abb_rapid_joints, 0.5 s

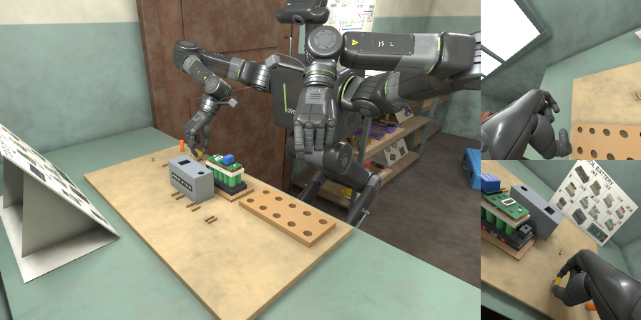R joints 126 53 -118 138 57 -72 94, 426 -173 52, -1 1 -100, 100 -2 -1, 5, tips 15 33 124, 16 62 125, 7 44 65, -10 41 58, -22 41 53. L joints 147 56 -116 117 82 -89 86, 484 284 210, 0 0 -100, -86 -50 0, 21, tips 16 -22 106, 17 -72 107, 6 -44 74, -10 -40 66, -21 -39 60. Torso joints 177. Base. Camera 952 608 468, -61 -67 -43, -74 68 -1
T_ROB_R: MoveAbsJ [125.8,52.5,-118.4,138.1,56.7,-71.7,94.0], vmax, fine, tool0;
T_ROB_R: g_MoveTo 4.8;
T_ROB_R: Set_thumb [15.1,33.3,124.1];
T_ROB_R: Set_index [15.7,62.0,125.2];
T_ROB_R: Set_middle [6.9,44.1,65.4];
T_ROB_R: Set_ring [-9.7,40.8,58.0];
T_ROB_R: Set_little [-21.5,40.8,52.9];
T_ROB_L: MoveAbsJ [147.3,55.9,-116.3,117.2,82.0,-88.9,85.7], vmax, fine, tool0;
T_ROB_L: g_MoveTo 20.6;
T_ROB_L: Set_thumb [16.3,-22.3,106.0];
T_ROB_L: Set_index [16.6,-72.0,107.4];
T_ROB_L: Set_middle [6.4,-43.9,74.0];
T_ROB_L: Set_ring [-9.6,-40.2,65.9];
T_ROB_L: Set_little [-21.4,-39.1,59.8];
Set_torso [176.5];
Set_base [0.0,0.0,0.0];

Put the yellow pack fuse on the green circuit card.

T_ROB_R: MoveAbsJ [127.3,42.2,-107.5,125.5,75.2,-64.2,94.8], vmax, fine, tool0;
T_ROB_R: g_MoveTo 0.0;
T_ROB_R: Set_thumb [16.2,46.7,119.8];
T_ROB_R: Set_index [17.5,48.8,120.8];
T_ROB_R: Set_middle [6.9,45.1,63.4];
T_ROB_R: Set_ring [-10.6,43.6,55.4];
T_ROB_R: Set_little [-21.5,41.8,50.9];
T_ROB_L: g_MoveTo 20.7;
T_ROB_L: Set_index [16.5,-72.0,107.3];
T_ROB_L: Set_middle [6.5,-43.9,74.1];
T_ROB_L: Set_ring [-9.7,-40.3,65.7];
T_ROB_L: Set_little [-20.7,-39.2,59.2];
Set_base [-0.1,0.0,0.0];
